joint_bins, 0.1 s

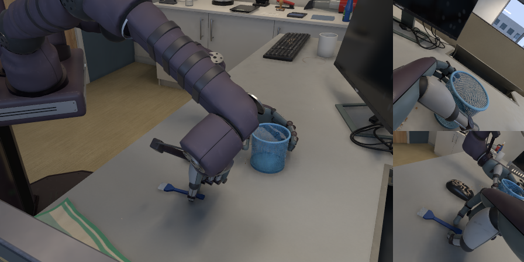R joints 50 47 -6 60 27 84 -113, 405 -601 15, -16 19 -97, 57 82 6, 8, tips 17 25 139, 16 58 141, 7 37 66, -9 37 58, -23 36 52. L joints -42 104 14 18 47 6 -3, 611 -530 59, -13 -92 -37, -99 14 0, 104, tips 15 17 140, 21 -101 141, 4 -101 141, -12 -103 136, -28 -105 121. Torso joints 469. Camera 250 -1169 510, 23 83 -50, 96 -27 0

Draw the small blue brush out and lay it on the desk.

128 126 128 129 128 129 129 39 128 122 127 127 133 128 128 128 130 128 127 130 128 127 130 135 122 142 139 136 125 104 237 128 130 127 128 125 128 128 125 128 128 125 128 128 125 127 128
